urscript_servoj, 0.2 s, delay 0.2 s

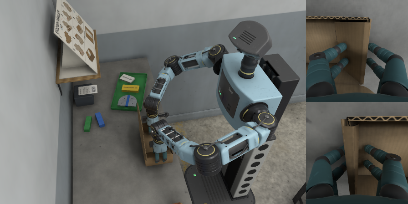R joints 54 35 -74 99 59 -91 -30, 445 -138 19, 0 -6 -100, 2 100 -6, 26, tips 19 -21 131, 19 22 131, -19 22 131, -19 -21 131. L joints 90 25 -111 96 88 -69 -20, 449 66 57, 1 -1 -100, 2 100 -1, 40, tips 19 28 131, 19 -28 131, -19 -27 131, -19 28 131. Torso joints 727. Base. Camera 624 830 1249, -13 -69 -72, -98 20 -1
servoj([0.9420, 0.6188, -1.2842, 1.7223, 1.0300, -1.5955, -0.5168]) # right
rq_move(195) # right
set_thumb([0.019, -0.021, 0.131]) # right
set_index([0.019, 0.022, 0.131]) # right
set_middle([-0.019, 0.022, 0.131]) # right
set_ring([-0.019, -0.021, 0.131]) # right
servoj([1.5728, 0.4413, -1.9311, 1.6797, 1.5284, -1.2003, -0.3448]) # left
rq_move(164) # left
set_thumb([0.019, 0.028, 0.131]) # left
set_index([0.019, -0.028, 0.131]) # left
set_middle([-0.019, -0.027, 0.131]) # left
set_ring([-0.019, 0.028, 0.131]) # left
set_torso([0.727])
set_base([0.000, 0.000, 0.0000])

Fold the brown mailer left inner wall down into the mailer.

servoj([0.9390, 0.6101, -1.2943, 1.7085, 1.0187, -1.5932, -0.5156]) # right
rq_move(184) # right
set_thumb([0.019, -0.020, 0.131]) # right
set_index([0.019, 0.026, 0.133]) # right
set_middle([-0.019, 0.029, 0.133]) # right
set_ring([-0.019, -0.020, 0.131]) # right
servoj([1.5247, 0.4393, -1.9576, 1.6453, 1.4913, -1.1693, -0.3602]) # left
rq_move(163) # left
set_middle([-0.019, -0.027, 0.132]) # left
set_base([0.000, 0.000, -0.0004])
